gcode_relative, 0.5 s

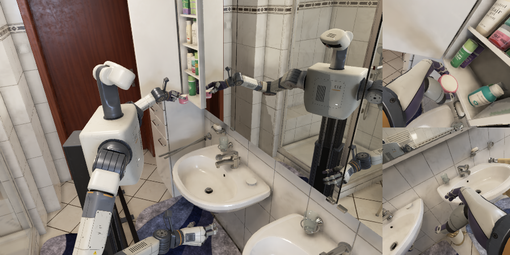R 386 -137 143, 40 80 -45, 92 -38 14, 84, tips 15 -3 124, 23 96 126, 6 97 126, -10 40 66, -21 39 59. L 320 727 430, 87 24 -43, 29 -95 7, 53, tips 15 -13 124, 23 -80 125, 7 -83 125, -10 -43 56, -22 -42 51. Base. Camera 346 -1011 1066, 1 89 -45, 100 -4 -5

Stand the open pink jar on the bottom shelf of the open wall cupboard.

T1 G91 G1 X-6.1 Y-5.2 Z-0.5 A-1.1 B-0.6 C-0.9 S84.1
T2 G91 G1 X-4.7 Y10.8 Z7.9 A0.1 B-0.5 C0.4 S38.0
T2 M100 (thumb) 0.0 1.2 0.1
T2 M100 (index) 0.0 -1.1 0.6
